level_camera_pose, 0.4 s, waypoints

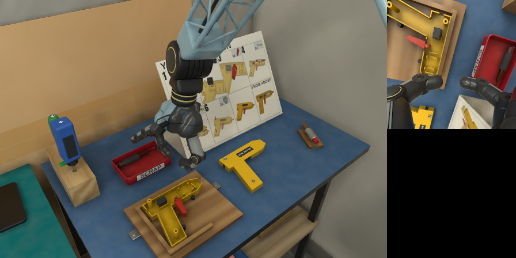R -53 568 616, -15 99 -8, -76 -6 65, 29, tips 0 -27 158, 30 124 157, 0 25 160, -30 122 159. Camera 1407, 0 60 80, 100 1 0
R487642404485599492424494565029t500500500i500500500m500500500r500500500

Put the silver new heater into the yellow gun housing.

R512642407490599492413495549028r500503497
